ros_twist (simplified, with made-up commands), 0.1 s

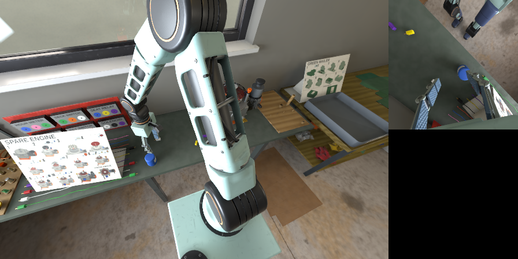R 417 185 932, 0 0 -100, -85 53 0, 77. Base. Camera -9 110 1538, 57 -20 -79, -33 -94 0

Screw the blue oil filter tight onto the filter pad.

twist: {linear: {x: -0.046, y: 0.103, z: -0.106}, angular: {x: 0.00, y: 0.00, z: 0.00}}
gripper: {position: 0.077}
cmd_vel: {linear: {x: 0.000, y: 0.000}, angular: {z: 0.00}}
